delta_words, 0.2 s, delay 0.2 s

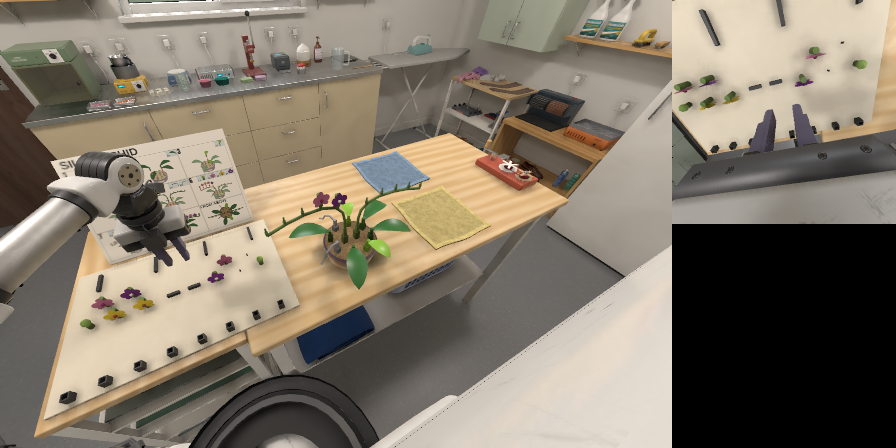R -360 453 337, 1 100 0, 90 -1 44, 25. Base. Camera 605, 0 72 70, 100 0 0

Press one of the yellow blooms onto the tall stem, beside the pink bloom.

R left 97 down 51 near 31 tipaway 0 B500500500
